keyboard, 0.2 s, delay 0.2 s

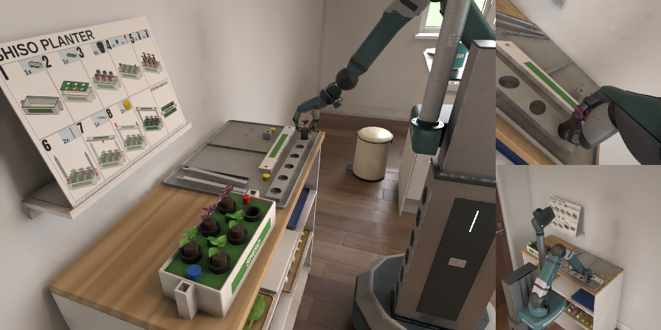R 199 518 1144, -8 100 3, -93 -9 35, 23, tips 15 27 124, 21 66 125, 4 65 126. Base. Camera 1438, -2 51 86, 100 4 0

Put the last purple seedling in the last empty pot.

> d1 r16 s1 x15
